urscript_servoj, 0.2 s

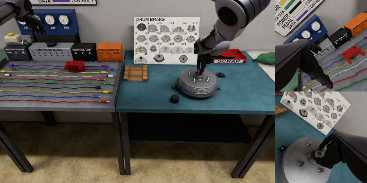R joints -41 44 92 31 -14 16, 239 -523 122, 0 1 -100, 100 -5 0, 9, tips 15 30 124, 22 63 125, 5 45 63, -12 43 56, -28 40 51. L joints -28 20 129 9 -63 14, 335 328 261, 0 0 -100, -100 0 0, 96, tips 15 12 123, 26 -105 124, 5 -106 125, -16 -106 122, -40 -102 103. Torso joints 746. Base. Camera -586 -227 635, 78 3 -63, 3 -100 -1
servoj([-0.7174, 0.7630, 1.6114, 0.5332, -0.2466, 0.2746]) # right
rq_move(232) # right
set_thumb([0.015, 0.030, 0.124]) # right
set_index([0.022, 0.063, 0.125]) # right
set_middle([0.005, 0.045, 0.063]) # right
set_ring([-0.012, 0.043, 0.056]) # right
set_little([-0.028, 0.040, 0.051]) # right
servoj([-0.4913, 0.3437, 2.2457, 0.1603, -1.0909, 0.2397]) # left
rq_move(0) # left
set_thumb([0.015, 0.012, 0.123]) # left
set_index([0.026, -0.105, 0.124]) # left
set_middle([0.005, -0.106, 0.125]) # left
set_ring([-0.016, -0.106, 0.122]) # left
set_little([-0.040, -0.102, 0.103]) # left
set_torso([0.746])
set_base([0.000, 0.000, 0.0000])

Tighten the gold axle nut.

servoj([-0.7113, 0.6823, 1.5759, 0.0129, -0.2990, 0.8858]) # right
rq_move(255) # right
set_thumb([0.017, 0.044, 0.120]) # right
set_index([0.021, 0.048, 0.120]) # right
servoj([-0.4913, 0.3407, 2.2452, 0.1595, -1.0909, 0.2375]) # left
set_base([0.000, 0.000, 0.0001])
